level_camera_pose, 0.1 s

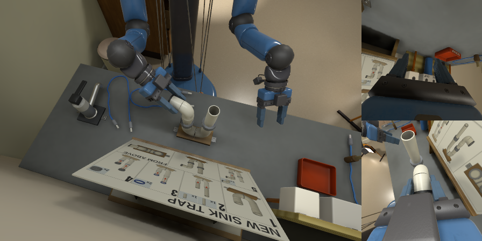R -10 534 272, 69 61 -38, -48 0 -88, 45. L 328 610 241, 10 74 -66, 99 0 15, 65. Base. Camera 767, 0 93 37, 100 0 0
R498634318569561462452500412045 L582653310510574434599500515065 B500500500

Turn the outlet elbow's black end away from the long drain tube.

R497634316576562479474500404035
